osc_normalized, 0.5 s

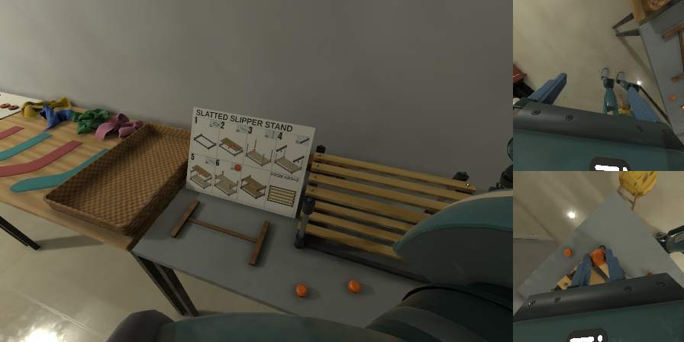R 90 -566 1020, -33 -9 -94, -27 96 0, 27. L 399 320 1144, 0 0 -100, 0 -100 0, 110. Base. Camera 104 -34 1408, 67 -32 -67, -43 -90 0

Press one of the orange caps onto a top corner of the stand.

[0.004, 0.000, 0.004, -0.006, 0.006, -0.001, 0.71, 0.000, 0.000, 0.000, 0.000, 0.000, 0.000, -1.00, 0.000, 0.000, 0.000]
